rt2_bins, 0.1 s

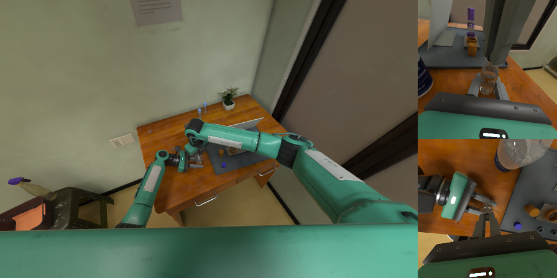R 551 46 97, 0 -1 -100, 66 -75 0, 11. L 549 38 22, 4 -94 -33, -100 -4 0, 30. Base. Head -1 52. Camera 129 -1 777, 62 -1 -79, -2 -100 0

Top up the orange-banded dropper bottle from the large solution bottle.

0 128 128 126 128 128 128 243 128 128 128 128 128 128 199 128 128 128 128 128
